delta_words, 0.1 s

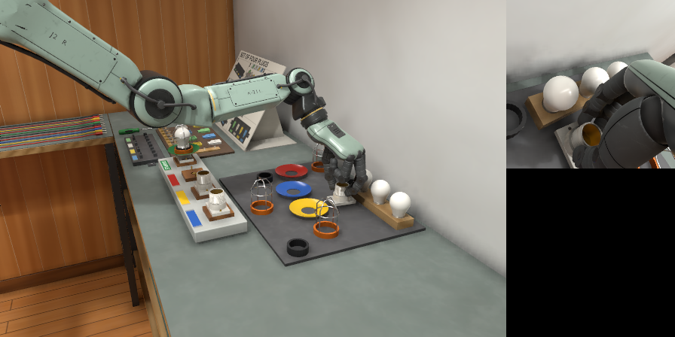R 203 455 945, 0 100 0, 78 0 -62, 25, tips 19 33 148, 32 77 150, 9 78 150, -13 49 71. Base. Camera 512, -1 39 92, 100 3 0

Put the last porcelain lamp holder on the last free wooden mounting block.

R left 14 up 26 away 8 ccw 4 close 15t501518495i498491498m500491497r500501497 B500500500
